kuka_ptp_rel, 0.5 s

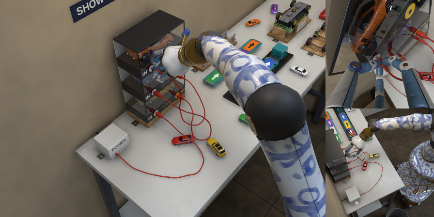R joints -25 24 -43 95 66 39 109, 686 -16 268, 71 21 -67, -64 -20 -74, 5, tips 0 -5 143, 13 7 145, -10 6 145. Torso joints 465. Base. Camera -7 395 955, 58 -35 -73, -57 -82 -6

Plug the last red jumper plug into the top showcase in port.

PTP_REL {A1 0.11, A2 0.15, A3 0.04, A4 -0.30, A5 -0.08, A6 0.12, A7 0.19}
GRIP(0.0)
SET_thumb({thumb_x 0.0, thumb_y -1.7, thumb_z 1.1})
SET_index({index_x 10.2, index_y 5.1, index_z 8.1})
SET_middle({middle_x -11.5, middle_y 2.2, middle_z 7.7})
SET_base({forward -0.3, left 0.0, turn_left -0.02})
